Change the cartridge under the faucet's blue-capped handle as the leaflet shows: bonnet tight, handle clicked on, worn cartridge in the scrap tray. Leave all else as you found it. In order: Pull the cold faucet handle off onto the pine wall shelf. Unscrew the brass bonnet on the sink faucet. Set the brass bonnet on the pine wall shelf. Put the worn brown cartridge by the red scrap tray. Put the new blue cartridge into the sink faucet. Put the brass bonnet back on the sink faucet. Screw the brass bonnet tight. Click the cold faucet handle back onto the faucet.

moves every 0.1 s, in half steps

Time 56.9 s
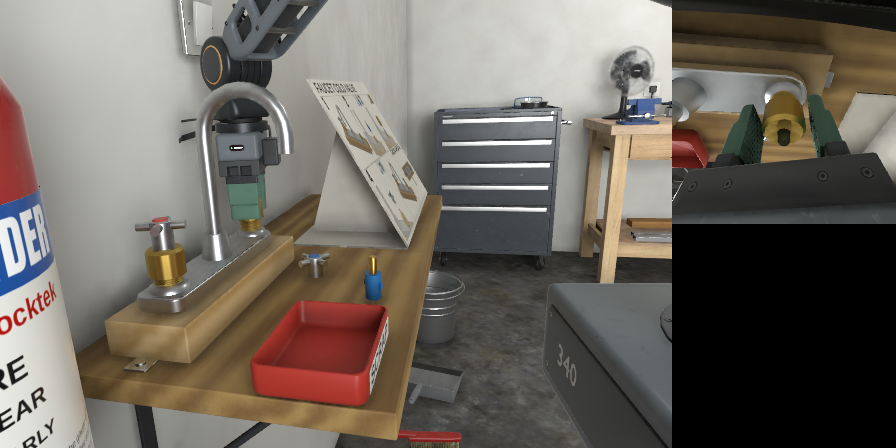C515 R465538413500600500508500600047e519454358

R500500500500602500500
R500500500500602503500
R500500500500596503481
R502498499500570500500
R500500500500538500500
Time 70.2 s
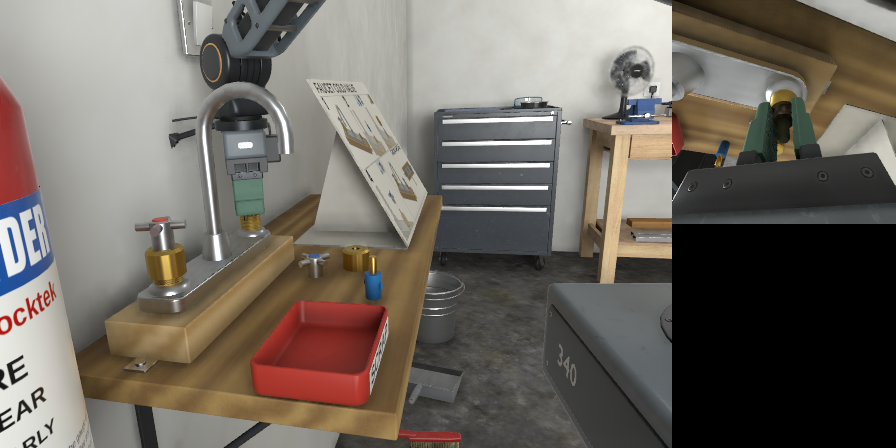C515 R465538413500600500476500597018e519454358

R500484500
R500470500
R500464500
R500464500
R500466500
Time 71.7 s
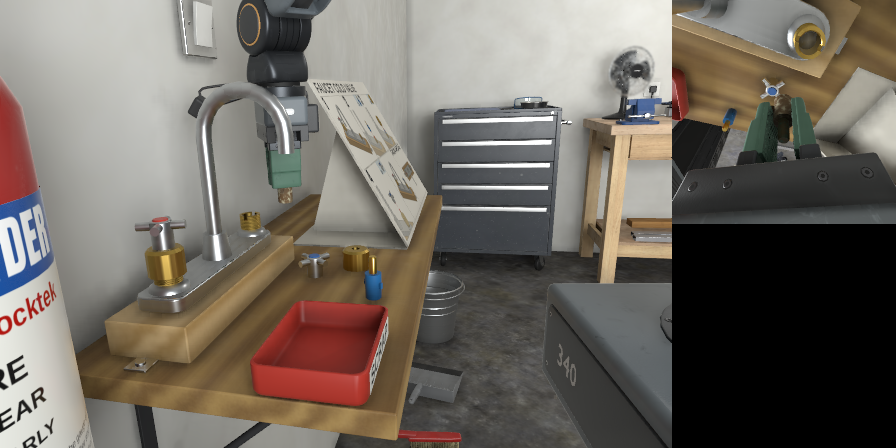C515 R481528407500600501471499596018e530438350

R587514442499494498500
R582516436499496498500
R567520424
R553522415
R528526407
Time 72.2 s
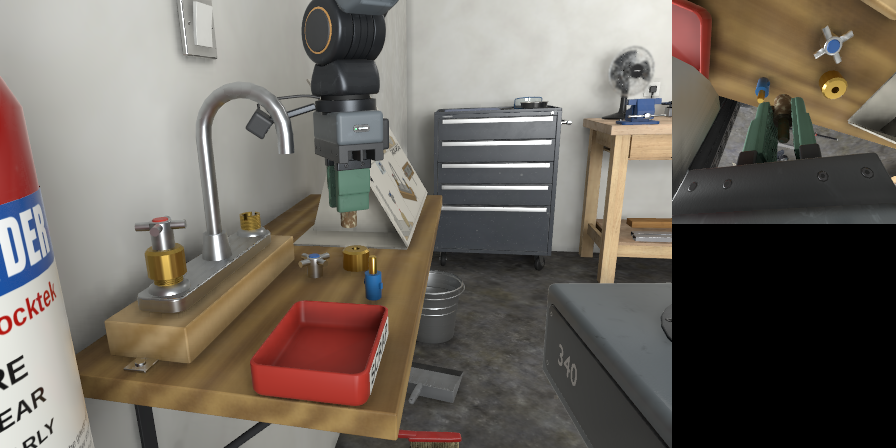C515 R501533389500600501468499595018e541427339

R506526401499502498500
R483526401
R469526405498502501500
R461526411
R461522421
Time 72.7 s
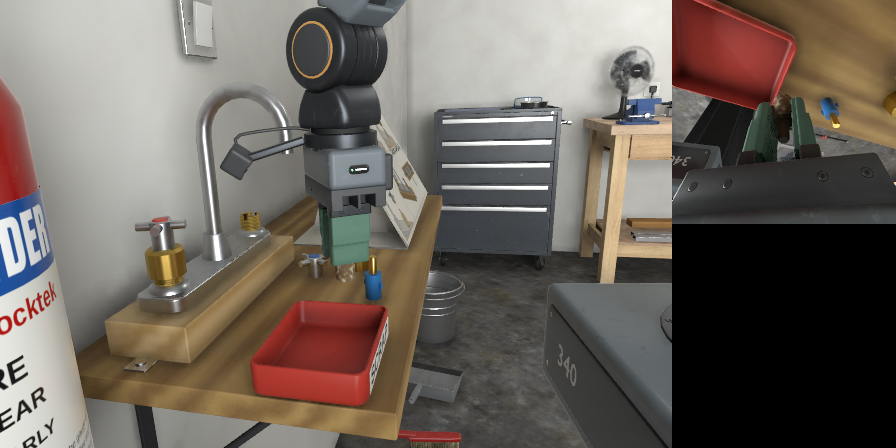C515 R497540363500600501469499595018e539425330

R470518439498498501500
R482514461498496501500
R492510481
R498504494500498500500
hold
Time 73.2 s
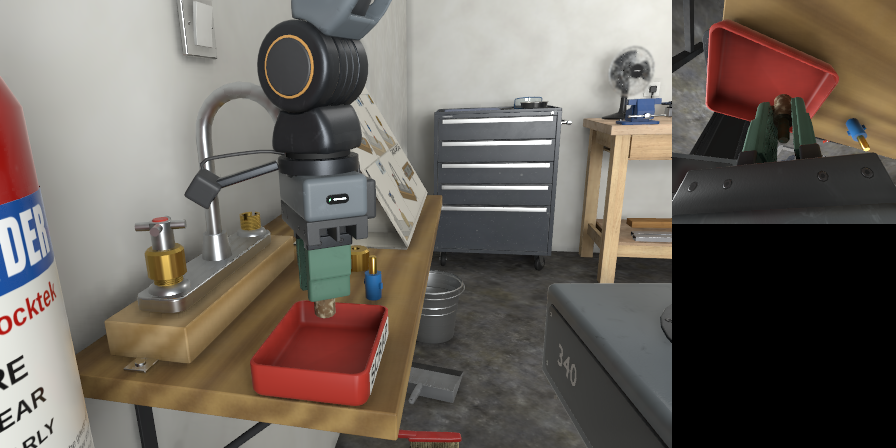C515 R492544354500600500467500594018e535425328

hold
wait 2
R498498501
R497498500
hold
hold
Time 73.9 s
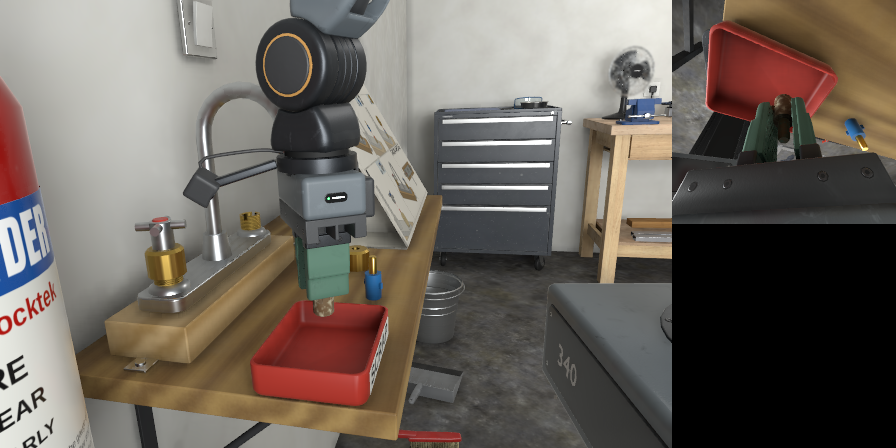C515 R492543354500600500467500594018e535425328

hold
R500516500
R500530500
R500536500
R500532500
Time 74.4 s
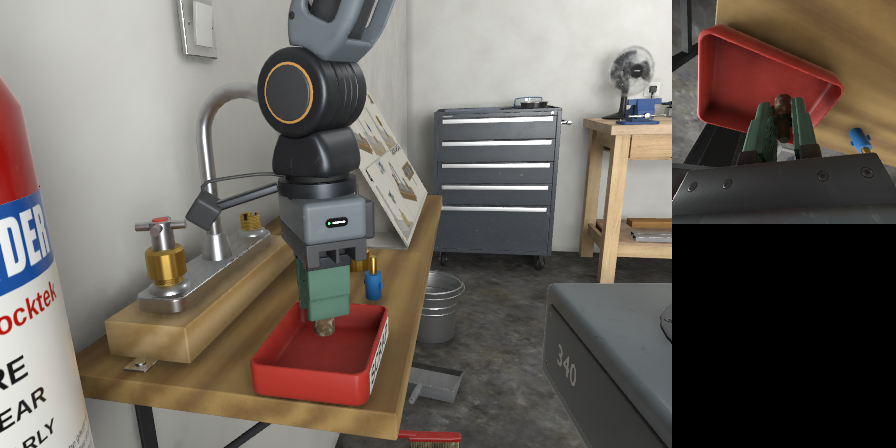C515 R492549354500600500467500594018e532427330

R500526500
R500518500500500500520
hold
hold
hold
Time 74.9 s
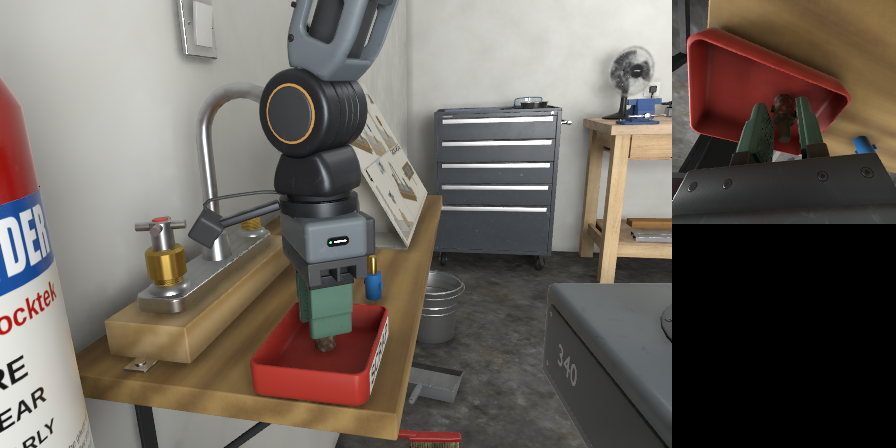C515 R492553354500600500467500594030e529429332

hold
hold
hold
hold
R500486500
R500470500
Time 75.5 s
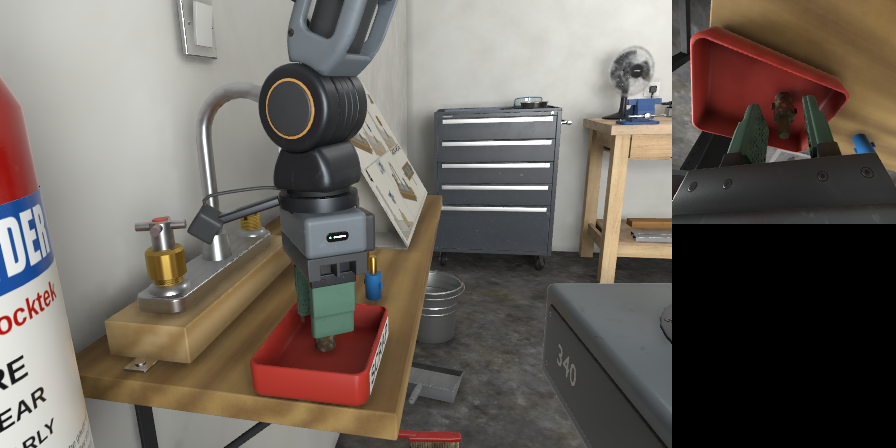C515 R492551354500600500467500594038e530429331

R501456502
R504454505
R513464526500498500500
R526478549500496500500
R534488572500494500500
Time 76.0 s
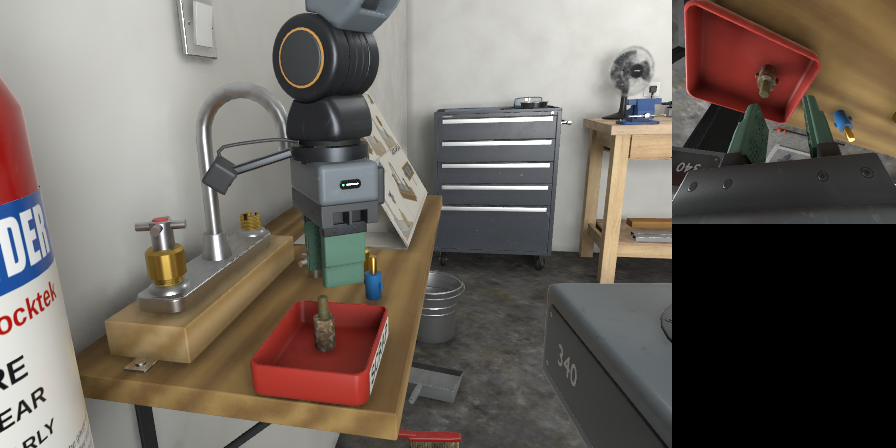C515 R496541361499600500465500594038e537425329

R541494587499492498500
R542500592500492497500
R538504587502492499500
R528506567502494499500
R517508545502496499500
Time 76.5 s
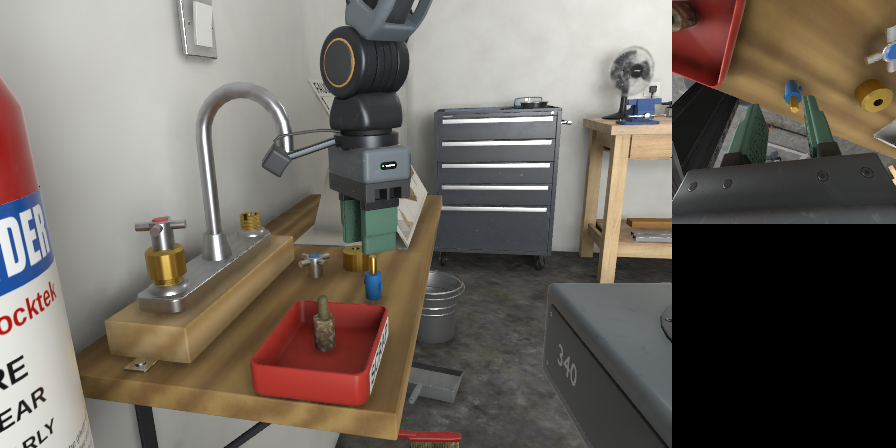C515 R505542382500600500459500591038e540427339

R507506522
hold
hold
hold
R500518500500496500500
R501538502500494500500
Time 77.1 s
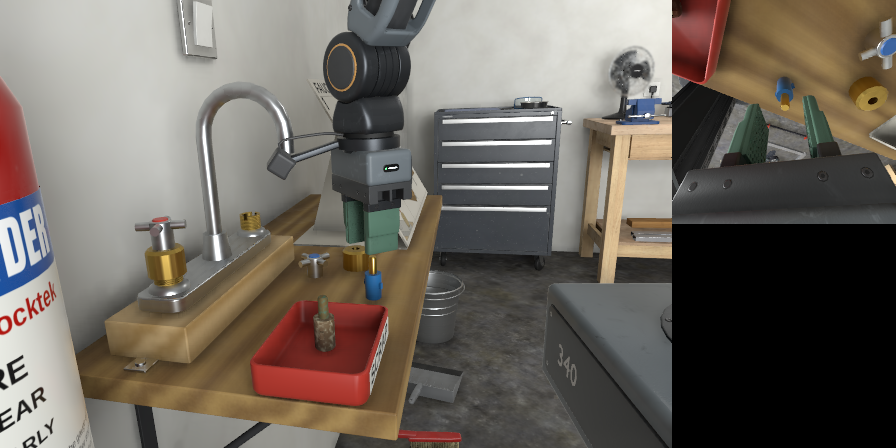C515 R505544384500600500457500591038e539429342

R501548504500494500500
R500544503500494500500
R500532500
R500518500
hold
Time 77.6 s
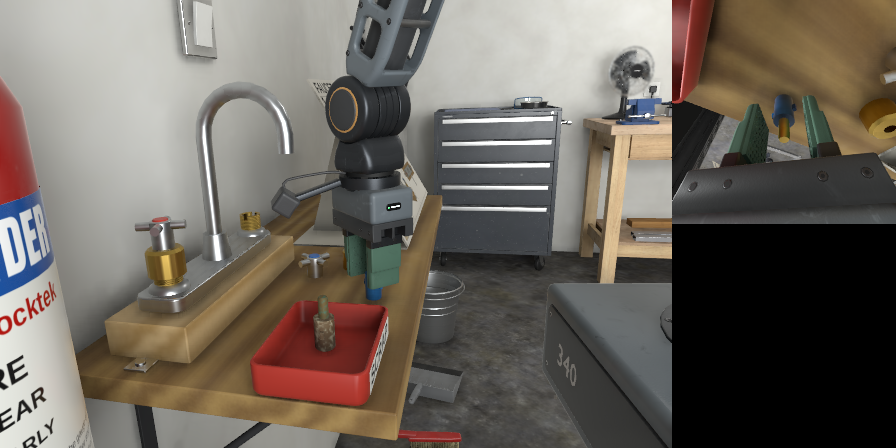C515 R506553384501600500454500589038e535433347

hold
R500500500500500500462
hold
hold
hold
hold
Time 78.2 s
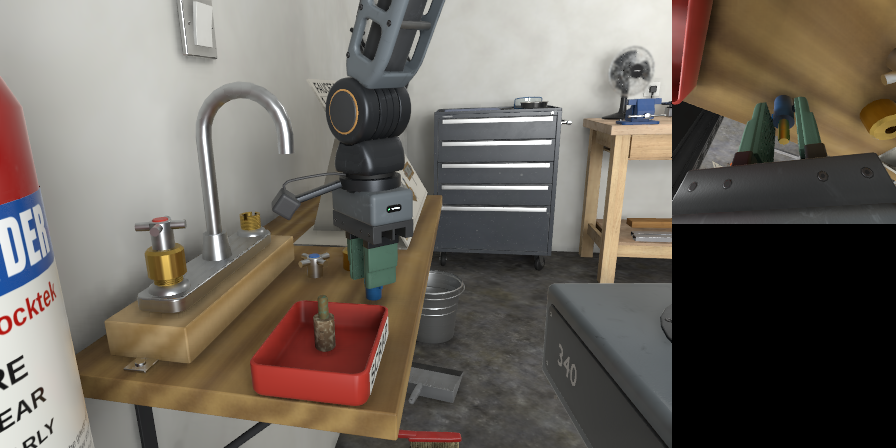C515 R506554384500600500454500589020e535433347

hold
hold
hold
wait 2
R500486503
R498472507500504500500
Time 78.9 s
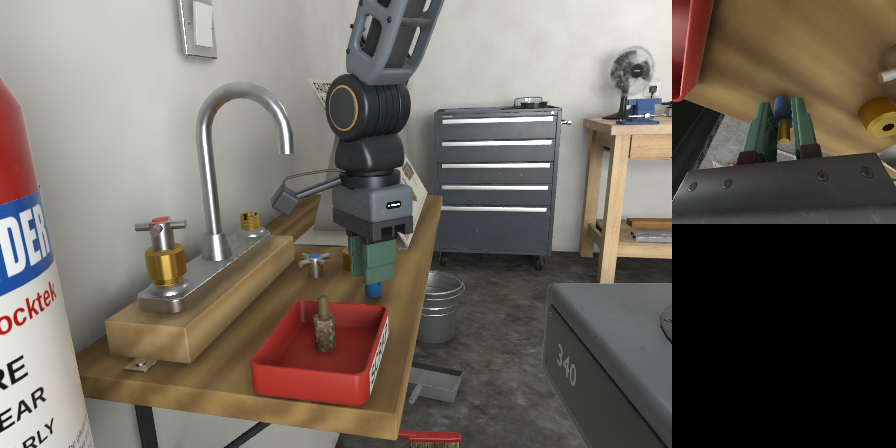C515 R505552385500600500454500589018e535433347

R490464520501514502500
R482464532500526500500
R472464542500534500500
R466464547500538500500
R460462549500538500500
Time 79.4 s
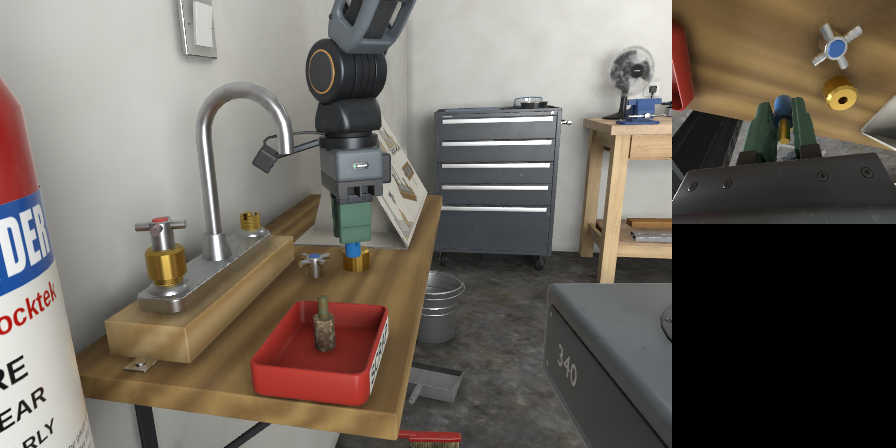C515 R499542394500600500480500598018e536432346

R456464547500538500500
R451466544500538500500
R447468542501540502500
R443470540501540502500
R440472537498538501500
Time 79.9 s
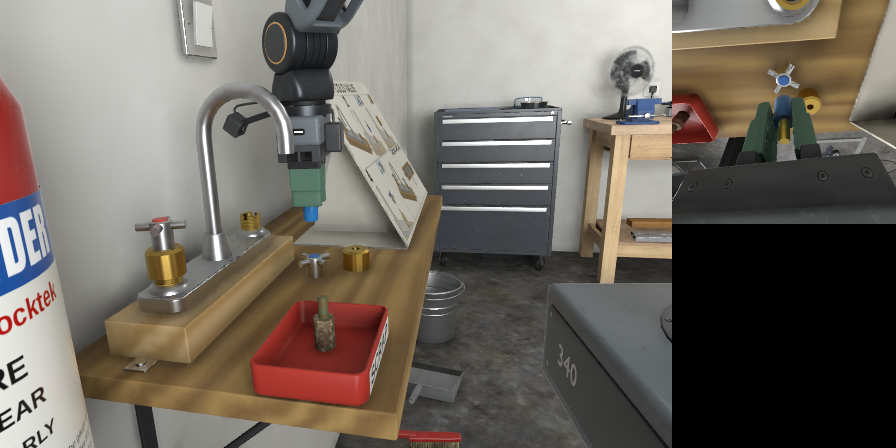C515 R485533406500600500516500599018e532437350

R435476534498538501500
R432482530501538502500
R431488526501538502500
R435494521501536502500
R450502514500526500500
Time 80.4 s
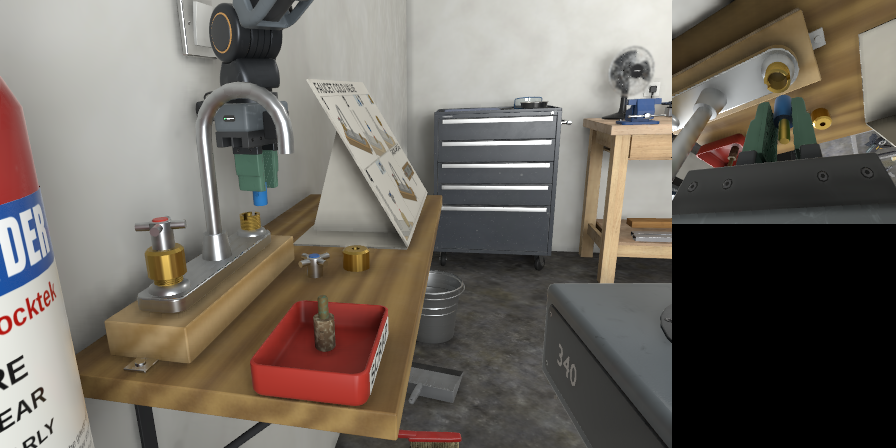C515 R468529413500600500548500588018e523447355

R466506509500518500500
R482504504
hold
hold
hold
R501502502
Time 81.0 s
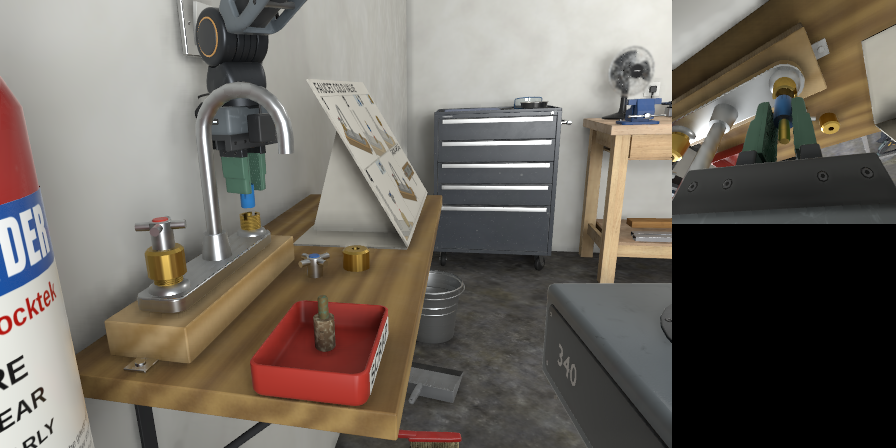C515 R464530413500600500553500585018e520451356

R503506500
R502514499
R502520499
R500522500
R500522500
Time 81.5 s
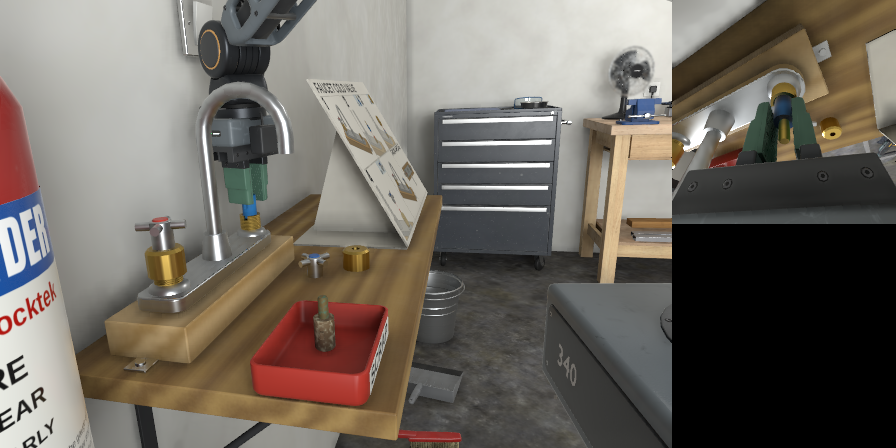C515 R465535413500600500553500585018e519452357

R500524500
R500522500
hold
R502504499
hold
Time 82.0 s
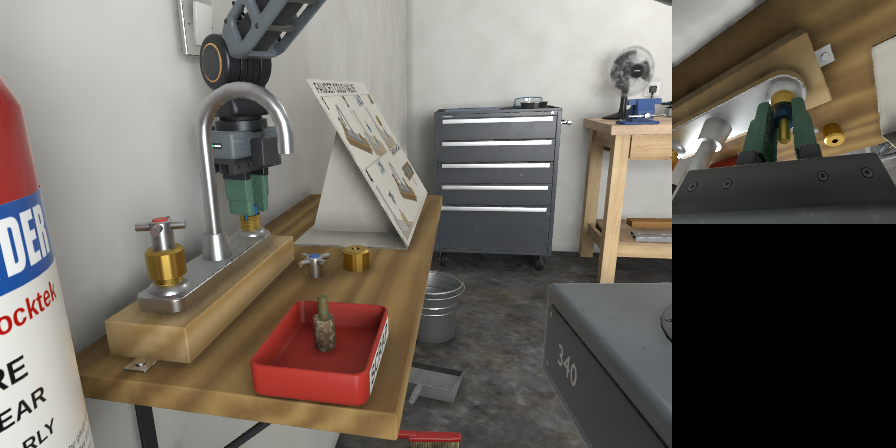C515 R465538413500600500553500585018e519454358

hold
R500502500500500500520
R500500500
hold
hold
hold
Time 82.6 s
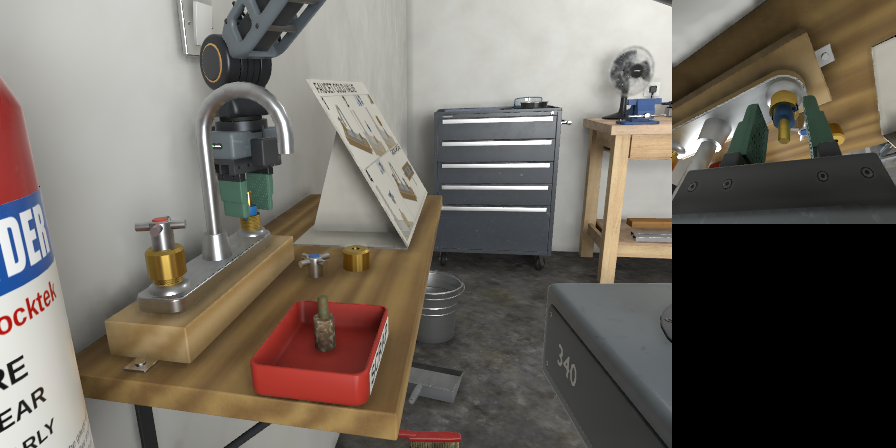C515 R465538413500600500553500585038e519454358

hold
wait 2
R500486500
R500470500500500500514
R502458499
R504456499500498500500
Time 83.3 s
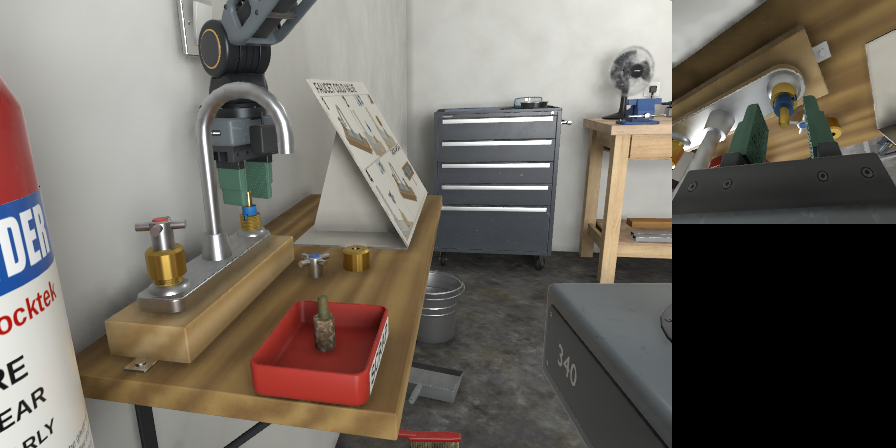C515 R465532413500600501553500585038e520451357

R515476496500490500500
R531498494500482500500
R545518493499472498500
R555526492499466498500
R559532494500464500500
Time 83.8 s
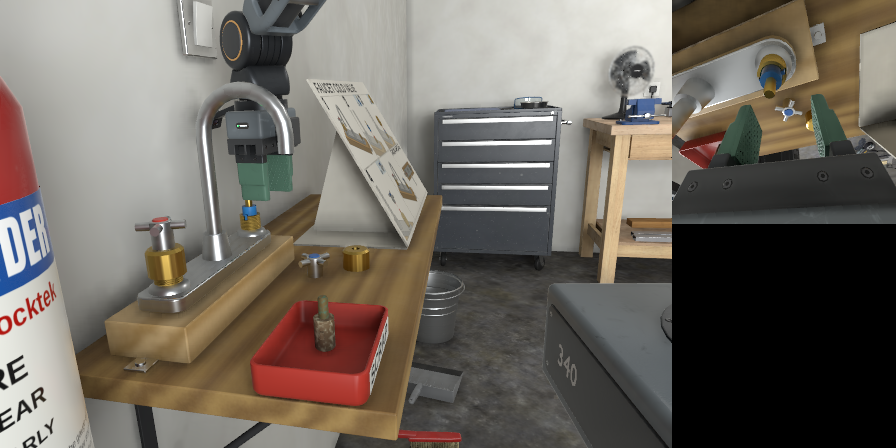C515 R474533412500600500536500593052e525446355

R560532496500464500500
R560532499500466500500
R560532499500466500500
R560532501502464499500
R558532500502464499500
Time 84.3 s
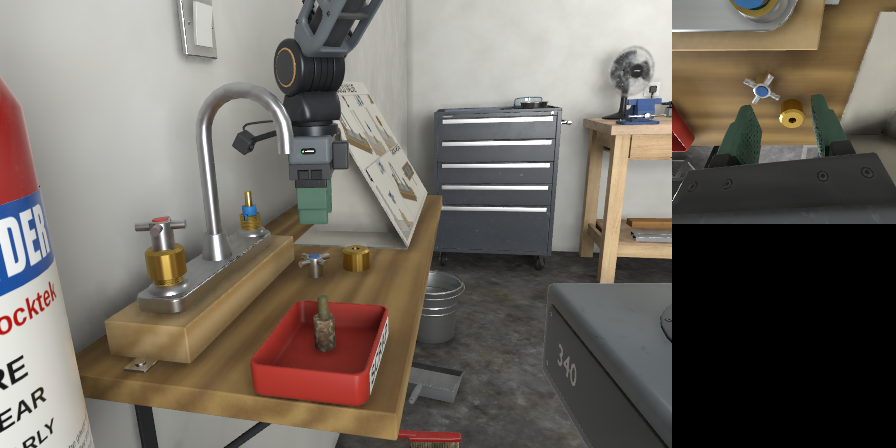C515 R490541411500600500503500600052e531442356

R556532500499466498500
R550528499499470498500
R537524499500476500500
R523518500500484500500
R512510499
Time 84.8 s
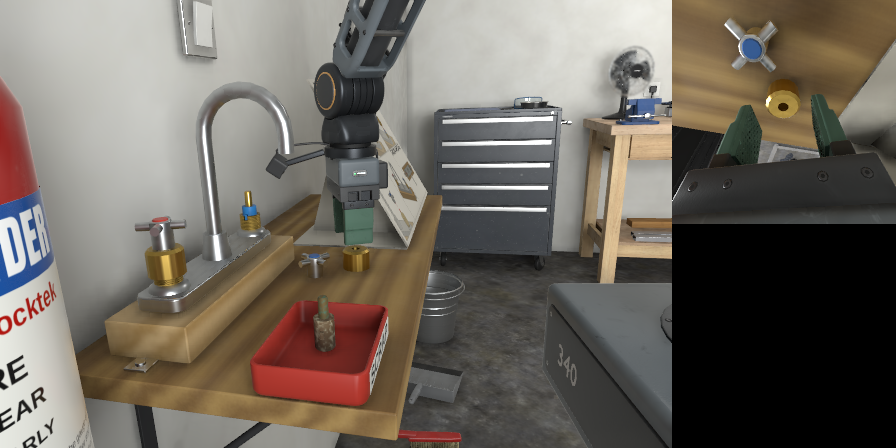C515 R501548411500600500479500598052e535442358

hold
hold
hold
R498514501
R500530500
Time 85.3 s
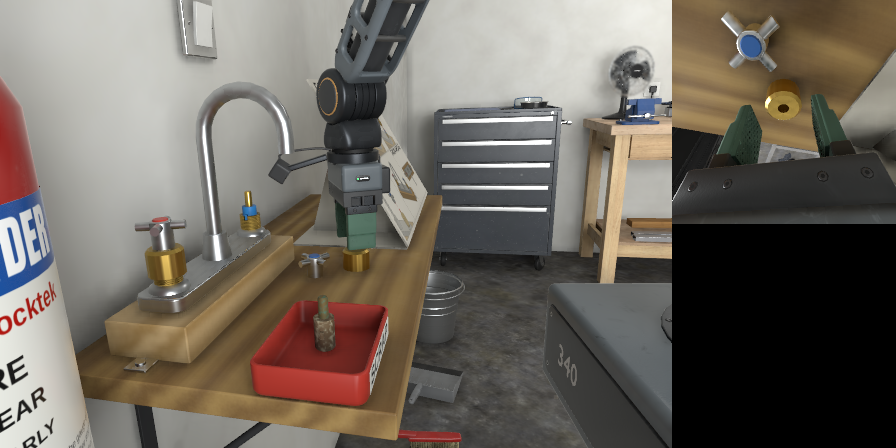C515 R502551411500600500478500598052e535442359

R500538500
R500534500
R500526500
R500516500
R500508500
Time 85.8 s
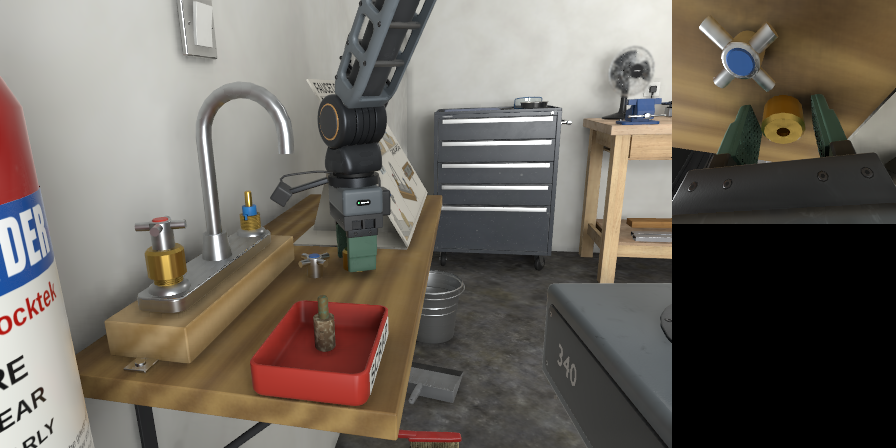C515 R502558411500600500478500598052e533446362

hold
R500500500
R500500500500500500460
R500500500500500500460
R500500500500500500460
R500500500500500500460
R500500500500500500461
